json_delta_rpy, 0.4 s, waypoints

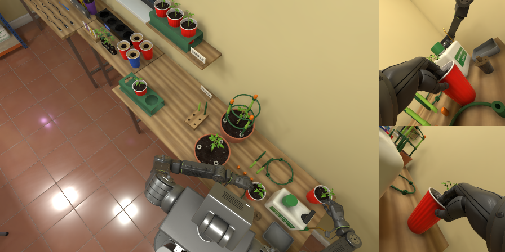R 542 -476 869, 46 33 -82, 67 48 57, 5, tips 13 29 104, 20 47 105, 5 47 105, -9 34 55, -18 33 50. L 377 -106 867, 18 -52 -83, -26 79 -55, 3, tips 13 -32 104, 20 -48 105, 5 -47 106, -8 -34 56, -18 -33 50. Base. Camera -4 55 2091, 38 23 -90, 56 -82 3

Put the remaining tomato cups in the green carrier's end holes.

{"right": {"position": {"x": 1.1, "y": 0.1, "z": 0.6}, "rotation": {"roll": -0.8, "pitch": 0.9, "yaw": 0.0}, "grip": 0.00, "thumb": {"thumb_x": 1.0, "thumb_y": 8.6, "thumb_z": -2.5}, "index": {"index_x": -1.7, "index_y": -6.0, "index_z": -1.5}, "middle": {"middle_x": 0.1, "middle_y": -5.3, "middle_z": -1.6}, "ring": {"ring_x": 0.0, "ring_y": 0.0, "ring_z": -1.0}, "little": {"little_x": 0.2, "little_y": -0.1, "little_z": -0.4}}, "left": {"position": {"x": 0.9, "y": -1.3, "z": 1.0}, "rotation": {"roll": 0.2, "pitch": 0.0, "yaw": 0.0}, "grip": 0.00, "thumb": {"thumb_x": 0.0, "thumb_y": -5.6, "thumb_z": -1.5}, "index": {"index_x": 0.2, "index_y": 3.6, "index_z": -0.6}, "middle": {"middle_x": 0.1, "middle_y": 5.8, "middle_z": -1.7}, "ring": {"ring_x": 0.0, "ring_y": 0.0, "ring_z": 0.5}, "little": {"little_x": 0.2, "little_y": 0.0, "little_z": 0.6}}, "base": {"forward": 0.0, "left": 0.1, "turn_left": 0.0}}
